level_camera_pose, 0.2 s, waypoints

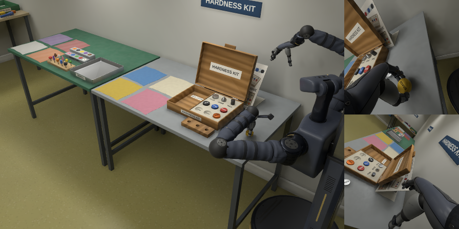R 624 763 1722, 0 100 0, -69 0 72, 96, tips 15 -12 123, 21 106 124, 4 106 125, -13 107 122, -28 104 102. L 432 1089 1477, 1 100 0, -18 0 -98, 36, tips 15 -20 124, 24 -71 125, 6 -72 125, -10 -41 57, -21 -41 52. Base. Camera 1123, -1 55 84, 100 1 0
R656691680500600500431500572096t500500500i500500500m500500500r500500500l500500500 L608772619501600500482500402036t500500500i500500500m500500500r500500500l500500500 B500500500

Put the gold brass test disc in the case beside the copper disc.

L604757622500600500483500401021t503474493i498514497m500512496r499497499
